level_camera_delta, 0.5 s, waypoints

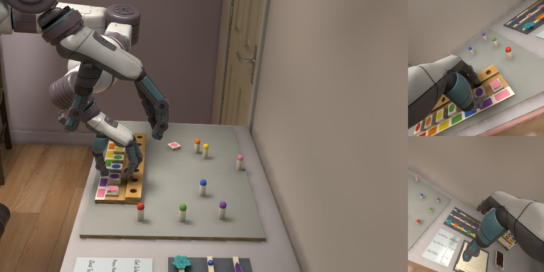R -125 333 704, 0 100 0, 100 0 7, 119, tips 21 -14 152, 30 130 154, 6 130 155. L -192 660 1091, 1 100 0, -100 0 -7, 42, tips 21 -26 153, 33 -88 154, 8 -88 154. Base. Camera 722, 3 44 90, 100 -8 0

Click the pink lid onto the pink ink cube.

R500500500t500500500 L550486584500477500499t501499500i500500500m501500500 B500500500
